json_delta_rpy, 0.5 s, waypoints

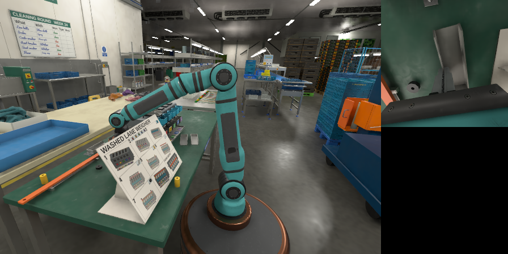R 236 574 21, 0 0 -100, -40 -92 0, 2. Base. Camera -708 437 531, 91 -23 -34, -24 -97 2

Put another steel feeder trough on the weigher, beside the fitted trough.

{"arm": {"position": {"x": 23.6, "y": -16.8, "z": 204.1}, "rotation": {"roll": -0.3, "pitch": -0.1, "yaw": -28.9}, "grip": 0.00}, "base": {"forward": 0.0, "left": -0.1, "turn_left": 0.0}}
